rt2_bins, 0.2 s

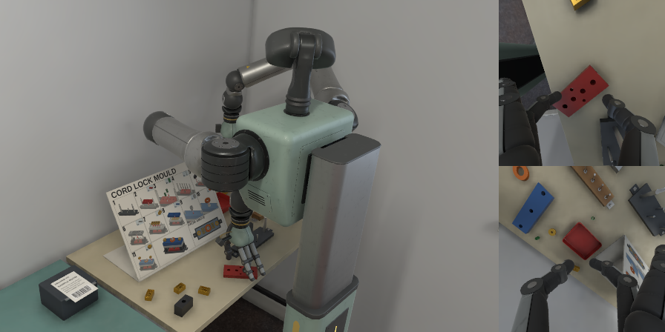R 529 -260 233, -1 0 -100, -82 57 1, 23, tips 0 -21 144, 23 103 129, 0 19 147, -23 103 129. L 204 15 49, -1 1 -100, 99 -10 -1, 63, tips 0 42 145, 23 -100 132, 0 -39 146, -23 -100 132. Base. Camera -629 968 1018, 58 -68 -44, -73 -68 8

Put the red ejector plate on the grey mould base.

0 128 128 128 128 128 128 208 128 128 128 128 128 128 128 128 128 128 128 128 124 123 128 127 127 55 126 128 128 128 128 128 128 128 128 128 128 128 128 128 128 128
